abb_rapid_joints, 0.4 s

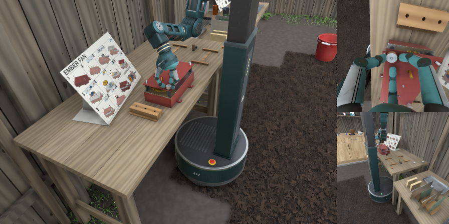R joints -76 13 99 41 -102 109, 99 379 939, 0 0 -100, 94 -35 0, 32, tips 0 -24 153, 22 13 153, -21 12 152. Torso joints 795. Base. Camera -366 1185 1543, 39 -66 -64, -88 -47 -6
MoveAbsJ [-76.0,12.9,98.7,41.2,-102.5,109.3], vmax, fine, tool0;
g_MoveTo 32.4;
Set_thumb [0.0,-24.2,152.8];
Set_index [22.1,12.7,152.9];
Set_middle [-20.7,11.9,152.4];
Set_torso [795.2];
Set_base [0.0,0.0,0.0];

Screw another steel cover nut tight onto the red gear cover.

MoveAbsJ [-77.5,16.0,94.8,42.5,-107.0,102.0], vmax, fine, tool0;
g_MoveTo 30.1;
Set_thumb [0.0,-22.8,152.2];
Set_index [20.0,11.6,152.8];
Set_middle [-19.2,11.6,152.1];
